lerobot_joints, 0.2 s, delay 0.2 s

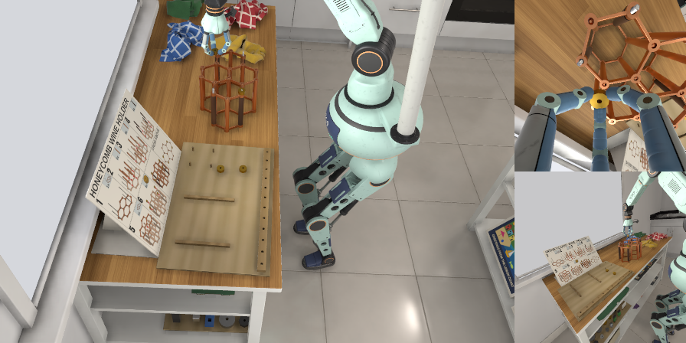R joints 30 27 93 6 52 -132, 447 -258 203, 1 0 -100, -16 99 0, 20, tips 0 -18 146, 15 9 145, -16 9 146. Torso joints 268. Base. Camera 570 1184 1189, -14 -65 -75, -99 15 6
{"j1.pos": 29.6, "j2.pos": 27.5, "j3.pos": 93.4, "j4.pos": 5.6, "j5.pos": 51.9, "j6.pos": -132.0, "grip.pos": 14, "thumb_x.pos": 0.0, "thumb_y.pos": -18.5, "thumb_z.pos": 145.7, "index_x.pos": 14.9, "index_y.pos": 8.7, "index_z.pos": 145.5, "middle_x.pos": -15.7, "middle_y.pos": 8.7, "middle_z.pos": 145.7, "t1.pos": 267.7, "forward.pos": 0.0, "left.pos": 0.0, "turn_left.pos": 0.0}

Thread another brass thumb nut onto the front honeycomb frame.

{"j1.pos": 34.3, "j2.pos": 30.1, "j3.pos": 90.2, "j4.pos": 6.1, "j5.pos": 52.8, "j6.pos": -147.8, "grip.pos": 4, "thumb_x.pos": 0.0, "thumb_y.pos": -9.9, "thumb_z.pos": 142.1, "index_x.pos": 6.8, "index_y.pos": 3.6, "index_z.pos": 141.3, "middle_x.pos": -6.1, "middle_y.pos": 2.4, "middle_z.pos": 140.7, "t1.pos": 267.7, "forward.pos": 0.0, "left.pos": 0.0, "turn_left.pos": 0.0}
